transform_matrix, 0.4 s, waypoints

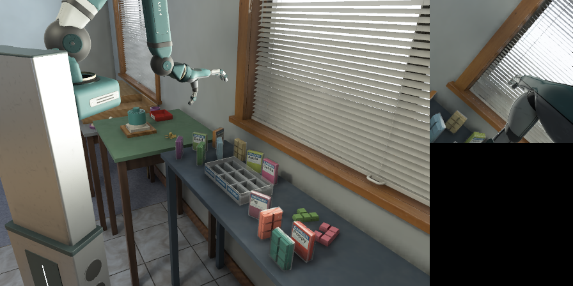R 476 -228 348, 42 -21 -88, 73 -49 47, 96, tips 15 -36 106, 21 129 107, 4 130 108. Base. Camera -581 -727 643, 84 37 -39, 41 -91 2
matrix: 0.532 0.733 0.423 0.476 0.845 -0.491 -0.211 -0.228 0.053 0.470 -0.881 0.348; gripper: 0.096; thumb: 0.015 -0.036 0.106; index: 0.021 0.129 0.107; middle: 0.004 0.130 0.108
base: 0.000 0.000 0.000

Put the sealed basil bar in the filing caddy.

matrix: 0.532 0.734 0.422 0.476 0.845 -0.491 -0.210 -0.229 0.053 0.469 -0.882 0.249; index: 0.021 0.130 0.107
